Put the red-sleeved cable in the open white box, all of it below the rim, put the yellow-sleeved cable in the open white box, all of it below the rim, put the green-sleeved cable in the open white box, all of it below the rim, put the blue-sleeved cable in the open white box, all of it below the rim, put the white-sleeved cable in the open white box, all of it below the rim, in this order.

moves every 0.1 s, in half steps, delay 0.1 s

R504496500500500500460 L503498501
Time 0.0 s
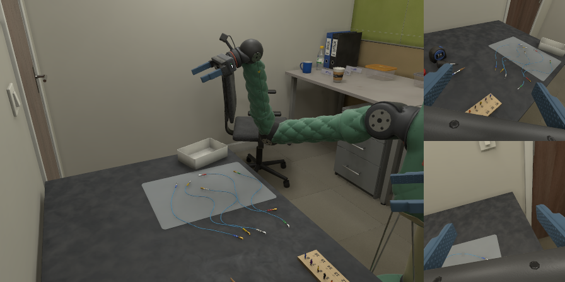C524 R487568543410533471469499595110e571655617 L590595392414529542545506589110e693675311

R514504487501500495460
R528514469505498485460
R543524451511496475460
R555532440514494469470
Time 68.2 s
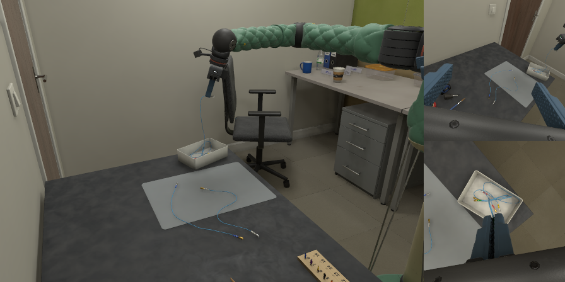C524 R494598563470595507509495600004e601547648 L590532392414529542545506589110e693613311

R462564467500500500500
R461568469499500498500
R461566477
R464568482
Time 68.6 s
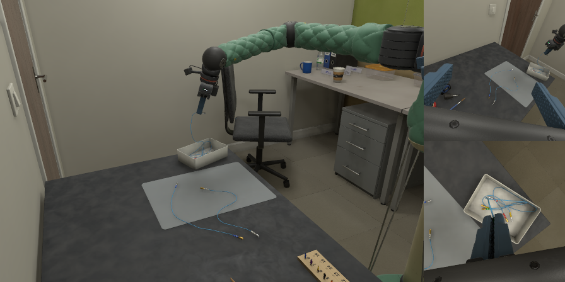C524 R485612557471596507509496600004e591546642 L590532392414529542545506589110e693612311

R468566484
R473568490500500500500
R483564491
R494558494499500498500
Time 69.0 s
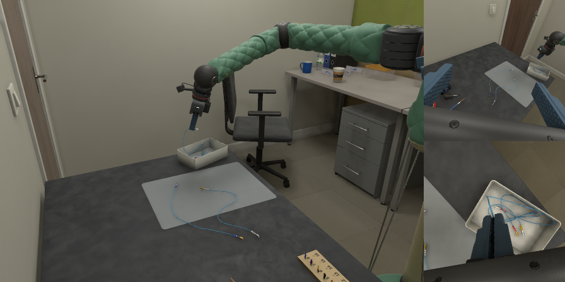C524 R479627555472596507509496600004e583546638 L590532392414529542545506589110e693612311

R509558499
R519552505
R534548510
R546544515
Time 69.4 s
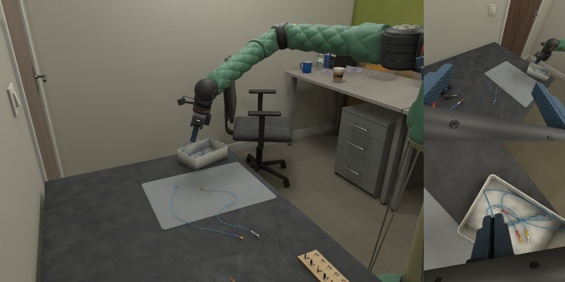C524 R482639556473596506509496600004e582546637 L590532392414529542545506589110e693612311

R555544523e521504513
R558544528499500498500e525506515
R560548535e527504514
R557546534e526498513
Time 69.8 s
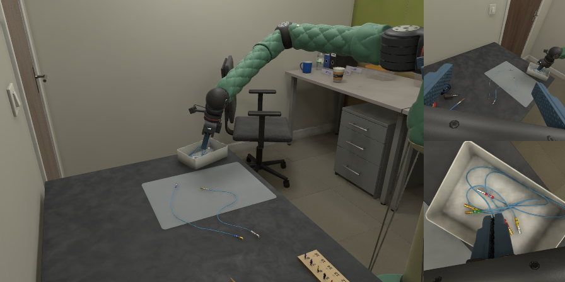C524 R493650561473596506509496600004e589546642 L590532392414529542545506589110e693613311

R547538528e517498509
R533528520
R517512509
hold
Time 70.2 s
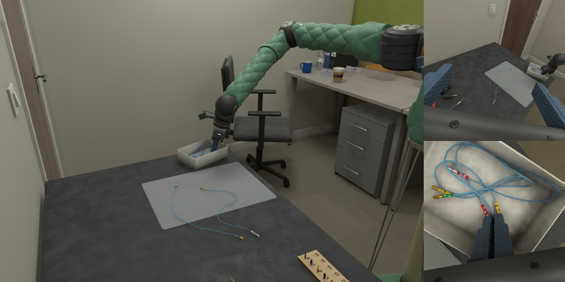C524 R500656566473596506509496600004e593546644 L590532392414529542545506589110e693613311

hold
hold
R503496501
hold
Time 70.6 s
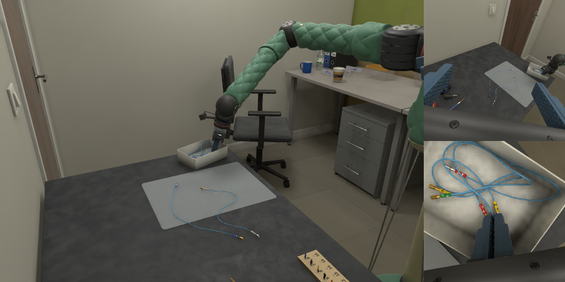C524 R500656566473596506509496600004e593546644 L590532392414529542545506589110e693613311

R503496501
R501496502
hold
hold
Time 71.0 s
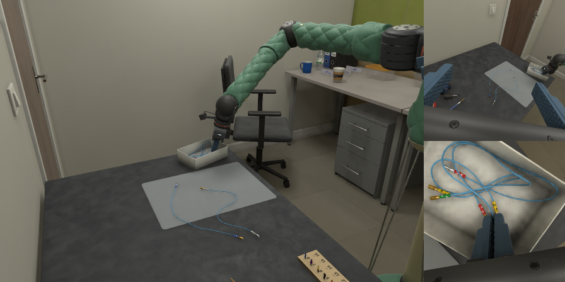C524 R500656566473596506509496600004e594546644 L590532392414529542545506589110e693613311

hold
R502496499500500500514
hold
hold
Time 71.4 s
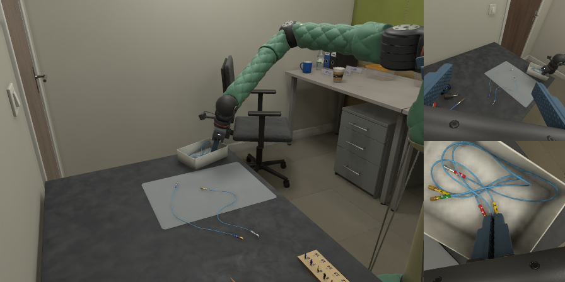C524 R500656566473596506509496600014e593546644 L590532392414529542545506589110e693613311

hold
hold
hold
hold
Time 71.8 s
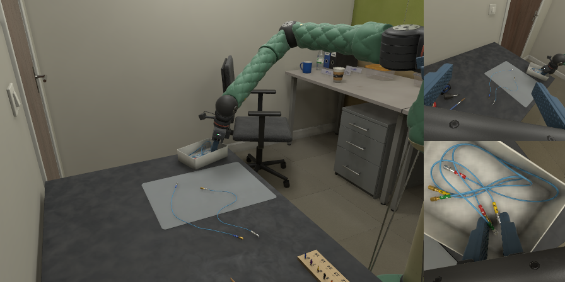C524 R500656566473596506509496600018e593546644 L590532392414529542545506589110e693613311

R504472500
R506444499501498502500
R508416498
R512404488498496501517e525498511
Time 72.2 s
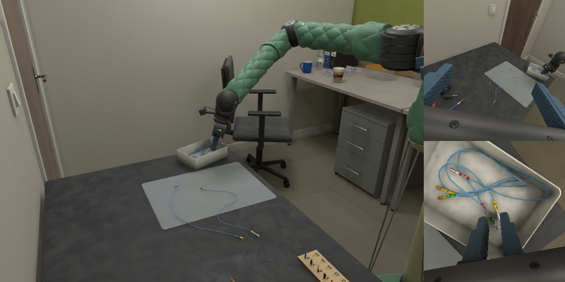C524 R501647566473596506508496600018e598545646 L590532392414529542545506589110e693613311

R515410461e504506500
R516434433
R516466405500496500500
R516494393
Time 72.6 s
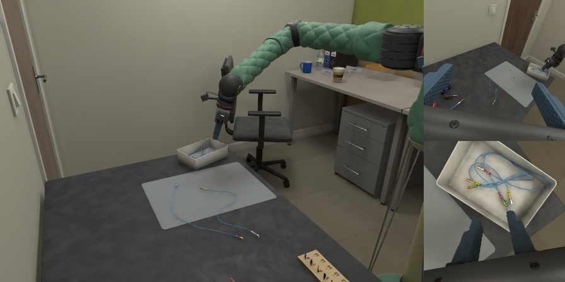C524 R503633554472596504506497600035e596545645 L590532392414529542545506589110e693613311

R520504384499496498500
R522504387
R524504386498496501500
R522504387
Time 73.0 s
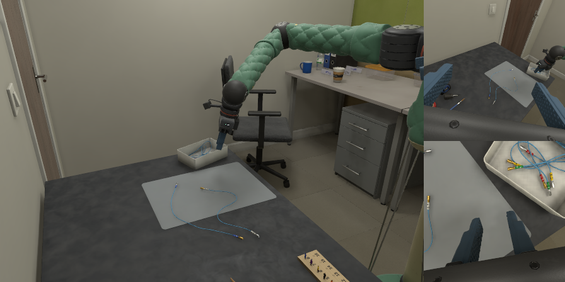C524 R507635530473596503503497600035e580547635 L590532392414529542545506589110e693612311

R521504386498496501500
R521504386
R521506386500496500500e409510416 L503498501
R521506388e413508410
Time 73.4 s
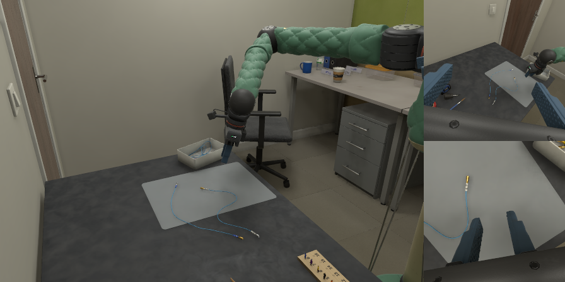C524 R511637506472596502501498600035e562549621 L590532392414529541545506589110e693612311

R519504389498496501500e418506407
R521504388
R521502388497496499500
R522504387
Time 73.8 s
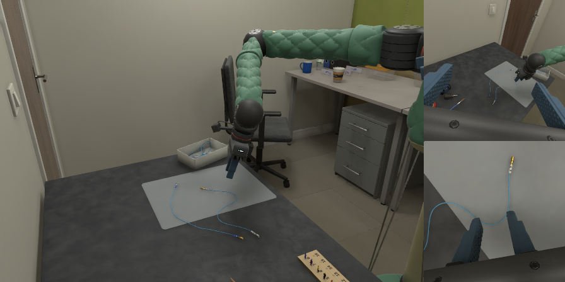C524 R514638483472596501499499600035e547551602 L590532392414529541545506589110e693612311

R522506390500496500500e434512390
R521508386e436512387
R521510388498498501500e445516386
R522516387498496501500e450522383 L504496500
